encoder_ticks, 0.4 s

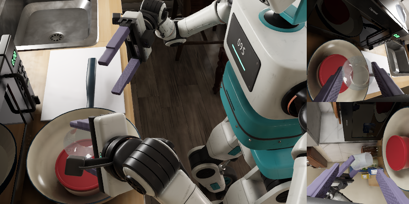R joints 38 28 -27 131 -121 54 104, 465 25 1132, 49 86 -12, -21 -1 -98, 90. L joints 62 56 -30 107 -86 76 58, 537 192 1111, 48 -64 -60, 5 -67 74, 66. Torso joints 332. Camera 442 573 1641, -9 -66 -74, -99 13 1
2477,2369,1739,3534,672,2666,3233,90,2749,2687,1705,3261,1069,2913,2708,66,332

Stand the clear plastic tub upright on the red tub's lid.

2477,2370,1740,3534,673,2666,3233,90,2873,2613,1604,3248,964,3036,2677,60,332
